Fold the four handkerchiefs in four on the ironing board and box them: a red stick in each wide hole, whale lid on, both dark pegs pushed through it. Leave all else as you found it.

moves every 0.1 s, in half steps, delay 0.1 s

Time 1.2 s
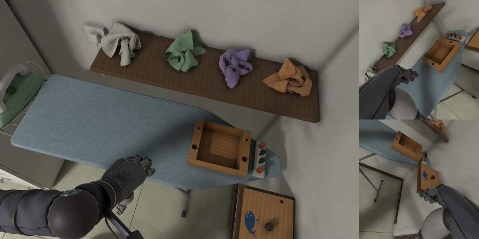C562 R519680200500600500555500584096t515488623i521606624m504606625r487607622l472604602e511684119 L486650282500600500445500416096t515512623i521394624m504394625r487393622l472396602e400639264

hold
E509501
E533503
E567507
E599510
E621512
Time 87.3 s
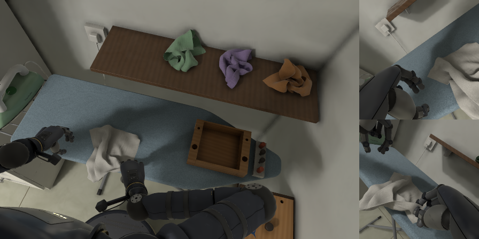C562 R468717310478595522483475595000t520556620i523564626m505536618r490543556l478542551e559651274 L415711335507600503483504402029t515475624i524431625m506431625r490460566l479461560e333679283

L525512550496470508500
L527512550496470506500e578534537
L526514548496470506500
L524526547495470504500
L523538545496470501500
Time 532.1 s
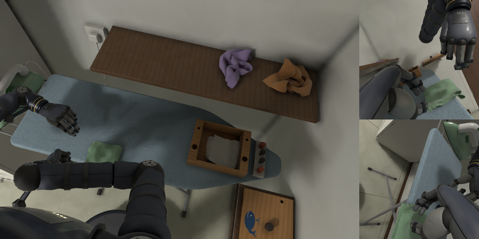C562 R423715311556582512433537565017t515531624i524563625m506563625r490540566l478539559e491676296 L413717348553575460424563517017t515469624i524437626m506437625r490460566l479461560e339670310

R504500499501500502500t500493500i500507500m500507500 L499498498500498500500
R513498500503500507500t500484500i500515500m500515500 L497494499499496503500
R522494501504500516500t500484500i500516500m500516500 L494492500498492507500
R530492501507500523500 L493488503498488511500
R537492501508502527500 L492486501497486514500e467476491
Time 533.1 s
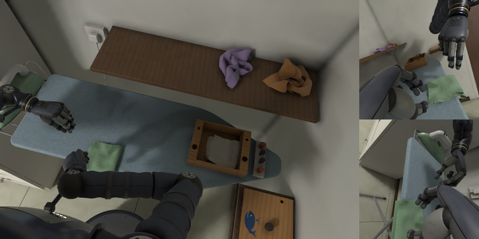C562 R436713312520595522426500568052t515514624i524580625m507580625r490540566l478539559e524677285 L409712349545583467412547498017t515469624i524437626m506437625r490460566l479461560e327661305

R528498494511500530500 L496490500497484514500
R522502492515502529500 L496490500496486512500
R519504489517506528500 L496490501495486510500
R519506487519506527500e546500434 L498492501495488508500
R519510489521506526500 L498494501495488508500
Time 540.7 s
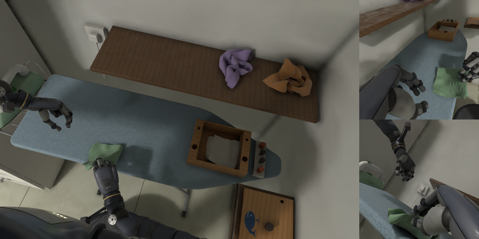C562 R441721322463561570485421560000t515537625i524550626m506550627r490541557l478541552e535687244 L408706349527586458416500446017t515469624i524437626m506437625r490460566l479461560e318647305

R524440530476500505500r499501499
R528444530479500506500r499502499e535472525
R535448530481500505500
R541452525481502505500
R548458520482502504500
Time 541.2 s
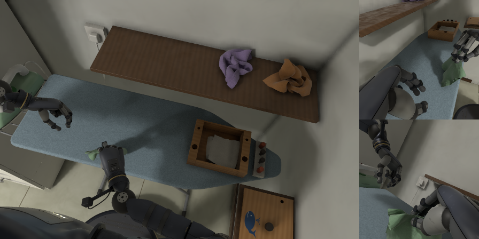C562 R449706329460572556488435575000t515537625i524550626m506550627r490543556l478542551e545679249 L408706349527586458416500446017t515469624i524437626m506437625r490460566l479461560e318647305

R554462518484500504500
R556464518484500504500
R558468517486500503500
R561472516488500502500e549438505
R562476513492500501500e546438498
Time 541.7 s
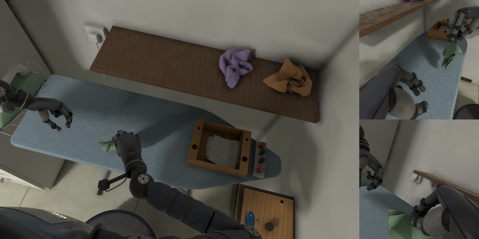C562 R464697334457578546490446583000t515537625i524550626m506550627r490543556l478542551e559664252 L408706349527586458416500446017t515469624i524437626m506437625r490460566l479461560e318647305

R562476511494500500500
R563478509496500501500
R565480508496500501500
R565482508496500501500
R565484508494500502500
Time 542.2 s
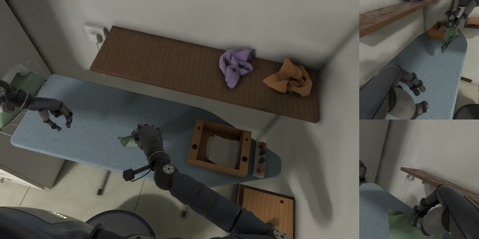C562 R481691336456580542491450586000t515537625i524550626m506550627r490543556l478542551e568649247 L408706349527586458416500446017t515469624i524437626m506437625r490460566l479461560e318647305

R567486507494500500500
R567488509496500500500
R565494508496500501500
R567496507496500501500
R567498509
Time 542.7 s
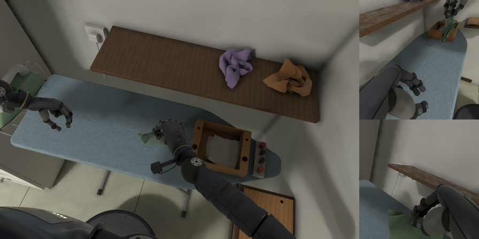C562 R499688338455581538491454588000t515537625i524550626m506550627r490543556l478542551e573636240 L408706349527586458416500446017t515469624i524437626m506437625r490460566l479461560e318647305

R566500512
R566500512
R566500512
R566500512
R566500510
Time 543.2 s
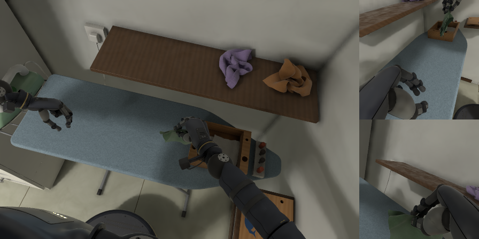C562 R518688341455581538491454588000t515537625i524550626m506550627r490543556l478542551e574631235 L408706349527586458416500446017t515469624i524437626m506437625r490460566l479461560e318647305

R566500510
R566500512
R566500512
R566500512
R566504510
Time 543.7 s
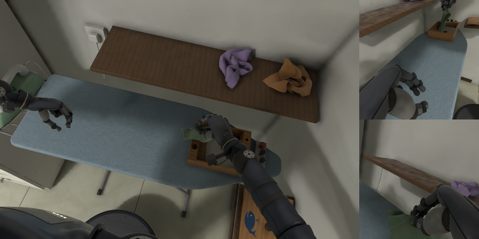C562 R536687344455581538491454588000t515537625i524550626m506550627r490543556l478542551e574628235 L408706349527586458416500446017t515469624i524437626m506437625r490460566l479461560e318647305

R565508508
R565514508
R560518507
R551520506
R543520505
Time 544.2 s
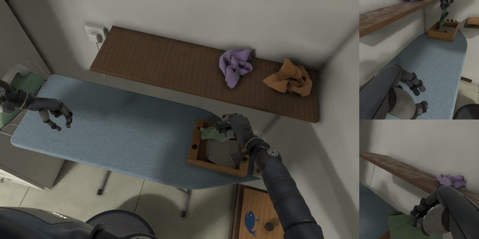C562 R553691347455581538491454588000t515537625i524550626m506550627r490543556l478542551e574631237 L408706349527586458416500446017t515469624i524437626m506437625r490460566l479461560e318647305

R531514503
R520508501
R509504501
hold
R500500500
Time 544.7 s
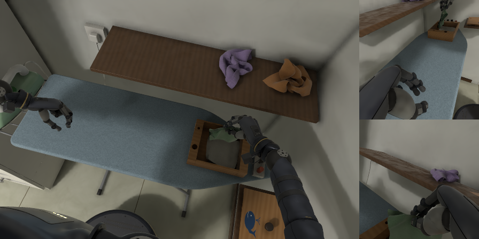C562 R560694347455581538491454588000t515537625i524550626m506550627r490543556l478542551e574632239 L408706349527586458416500446017t515469624i524437626m506437625r490460566l479461560e318647305

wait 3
R500502504
R502504512
R503506518
R503510520
R503514520500502500500
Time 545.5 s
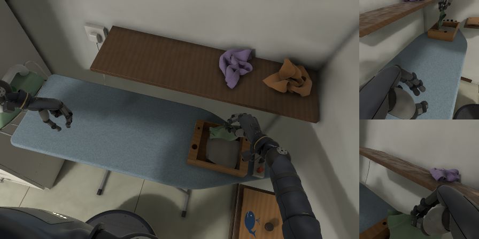C562 R560695351455581538491454588000t515537625i524550626m506550627r490543556l478542551e573635242 L408706349527586458416500446017t515469624i524437626m506437625r490460566l479461560e318647305

R504516518
R502522512
R500526506504500499500e492528507
R500528500506500500500
R500528496506500500500
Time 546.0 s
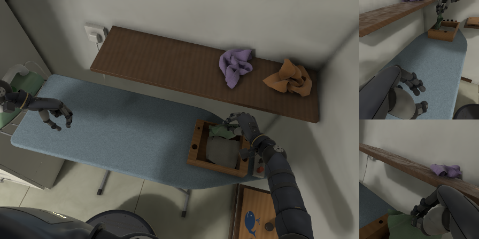C562 R561702354456580540491452587000t515537625i524550626m506550627r490543556l478542551e571641245 L408706349527586458416500446017t515469624i524437626m506437625r490460566l479461560e318647305

R498522490506502498500
R496518482506502498500 L500500500
R494516479504500499500
R493516477504500499500
R495516476504500499500
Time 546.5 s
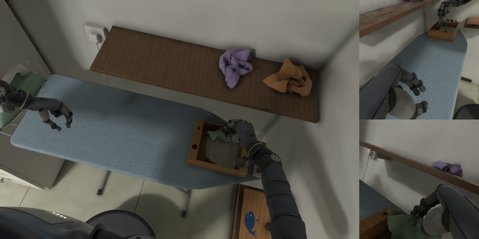C562 R560707349457579544491448585000t515537625i524550626m506550627r490543556l478542551e571644242 L408706349527586458416500446017t515469624i524437626m506437625r490460566l479461560e318647305

R496518478
R494518479504500500500
R493518477
R494518479502498499500
R496516478502498499500
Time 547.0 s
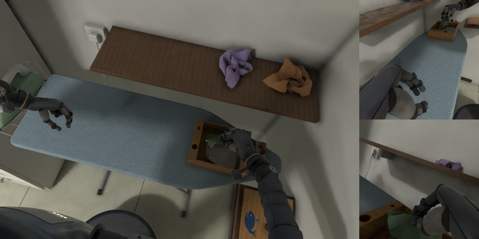C562 R558712343457578546491446584000t515537625i524550626m506550627r490543556l478542551e570646238 L408706349527586458416500446017t515469624i524437626m506437625r490460566l479461560e318647305

R496518478
R494518479
R495518481
R495520481
R497520480
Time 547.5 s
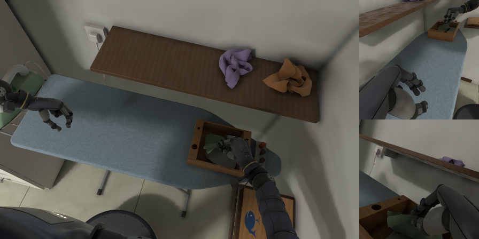C562 R557717338457578546490445583000t515537625i524550626m506550627r490543556l478542551e569647235 L408706349527586458416500446017t515469624i524437626m506437625r490460566l479461560e318647305

R495518481
R496518482
R497516486
R498512490
R497508493
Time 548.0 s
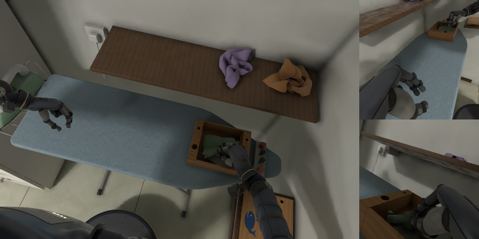C562 R556721333457578546490445583000t515537625i524550626m506550627r490543556l478542551e568649233 L408706349527586458416500446017t515469624i524437626m506437625r490460566l479461560e318647305

hold
hold
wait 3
R501504497496500501500
R502508495493500503500
R504508494490500502500
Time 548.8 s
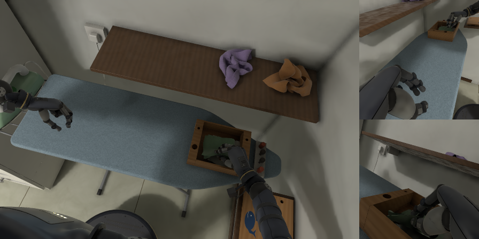C562 R556722333457578545491447584000t515537625i524550626m506550627r490543556l478542551e569649233 L408706349527586458416500446017t515469624i524437626m506437625r490460566l479461560e318647305

R504508494492500501500
R504508494492500501500
R504508494492500501500
R503504497494500502500
hold
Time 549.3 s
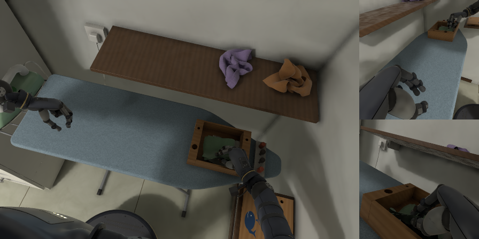C562 R557725331456581538491454588000t515537625i524550626m506550627r490543556l478542551e569647234 L408706349527586458416500446017t515469624i524437626m506437625r490460566l479461560e318647305

R500500500
hold
Rt504534484
Rt503525489i497489495m499490493r500499502l500499501
Rt501508496i499502499m500503497r500499503l501498506
Rt500496499i500511500m500511499r500498508l501498505
Rt500493500i500515501m500512500r500499505l501499507
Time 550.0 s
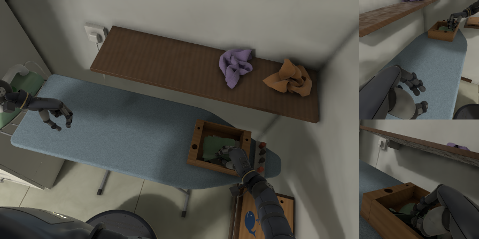C562 R557725331455581538492454588001t515538624i524554625m506554625r490541560l478540555e569647234 L408706349527586458416500446017t515469624i524437626m506437625r490460566l479461560e318647305

Rt499491500i499512499m500511500
Rt500495501i499504500m500504500r500500502l500500502
Rr500500502l500500501
Ri500498500
Rm500499500r500500502
hold
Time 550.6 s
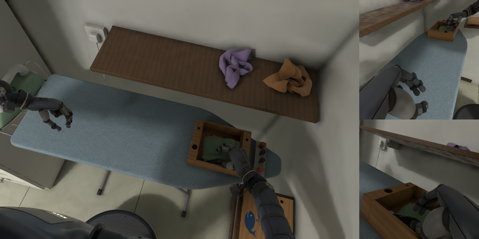C562 R557725331455581538492454588017t515531625i523563625m506563625r490541566l478539559e569647234 L408706349527586458416500446017t515469624i524437626m506437625r490460566l479461560e318647305

hold
R499500498496500500500
R499500498490500502500
R501498497486500503500t500500499
R502496495482500504500
R502496493481500505500
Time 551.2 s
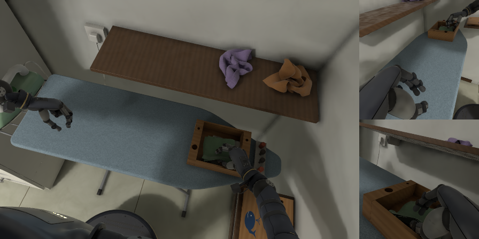C562 R557725330453583530493463593016t515531624i523563625m506563625r490541566l478539559e570644235 L408706349527586458416500446017t515469624i524437626m506437625r490460566l479461560e318647305

R503494490480500503500
R502488489480500503500t500499501
R504482488482500504500
R503478490488500502500
R502476493
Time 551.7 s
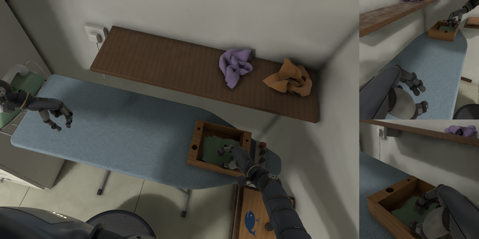C562 R558721327451585516494478597017t515531625i523563625m506563625r490541566l478539559e573637236 L408706349527586458416500446017t515469624i524437626m506437625r490460566l479461560e318647305

R500474494500500500500
R497472497504500500500
R497472499506500500500
R499474498506500498500
R499474498504500499500
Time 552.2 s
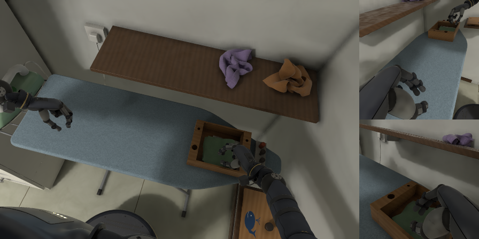C562 R558714326451585518494475597017t515531625i523563625m506563625r490541566l478539559e574632233 L408706349527586458416500446017t515469624i524437626m506437625r490460566l479461560e318647305

R497474499504500499500
R497476499504500500500
R497480499
R500486500502500499500
R501490502
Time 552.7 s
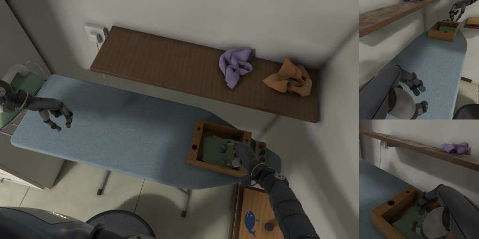C562 R557708326452585521494473596017t515531625i523563625m506563625r490541566l478539559e574628231 L408706349527586458416500446017t515469624i524437626m506437625r490460566l479461560e318647305

R500494500
hold
hold
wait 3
Re497510493
hold
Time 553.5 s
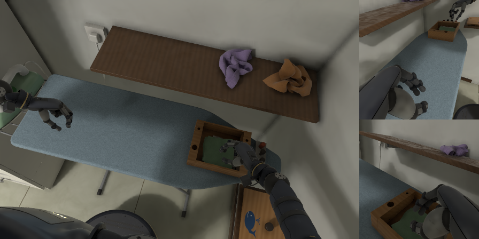C562 R557707326452585521493473596017t515531625i523563625m506563625r490541566l478539559e574629230 L408706349527586458416500446017t515469624i524437626m506437625r490460566l479461560e318647305

Re497514491
hold
Re495514487
Re494522489
hold
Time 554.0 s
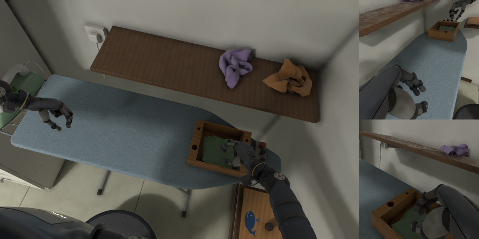C562 R557707326452585521493473596017t515531625i523563625m506563625r490541566l478539559e573633227 L408706349527586458416500446017t515469624i524437626m506437625r490460566l479461560e318647305

Re494520489
Rt500499500i500501500m500501500e492524484
R496494500502504499500t500493500i500507500m500507500
R493482505506510498500
R489472506507516495500
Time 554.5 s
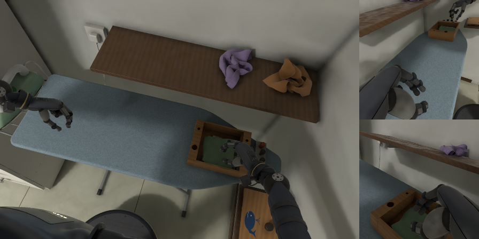C562 R557706326453585523496472596024t515527625i523566625m506566625r490541566l478539559e572634224 L408706349527586458416500446017t515469624i524437626m506437625r490460566l479461560e318647305

R485464506508520493500e504460482
R482460509510522492500e501466480
R480464510508522493500
R480466510508524493500
R480462510510526492500
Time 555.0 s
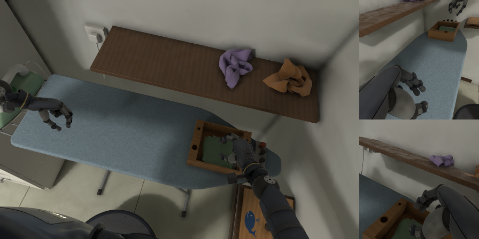C562 R553697329464586537512464593031t515524625i523570625m506570625r490541566l478539559e572627219 L408706349527586458416500446017t515469624i524437626m506437625r490460566l479461560e318647305

R479458512511528489500
R478458515511528489500
R477460517509528490500
R475464520508528488500
R476462522508528486500
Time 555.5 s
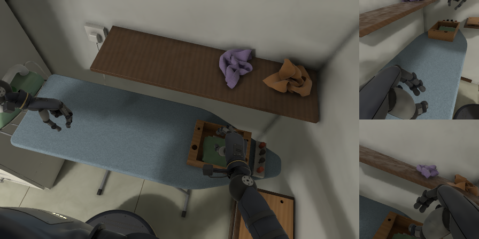C562 R548686333484584552531454583031t515524625i523570625m506570625r490541566l478539559e570632216 L408706349527586458416500446017t515469624i524437626m506437625r490460566l479461560e318647305

R481462522508526486500e499536526
R481464522505526485500e488570526
R477466525505526485500e477596534
R477464530508526486500e467606549
R478466534508528486500e459606562
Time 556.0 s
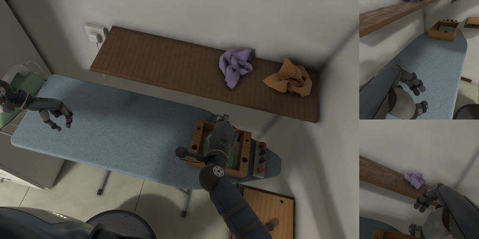C562 R542676340509581558544444571031t515524625i523570625m506570625r490541566l478539559e566651225 L408706349527586458416500446017t515469624i524437626m506437625r490460566l479461560e318647305

R479470536507528485500
R480472537507528485500
R482478537505528485500
R486484537505528485500
R489490538506528487500
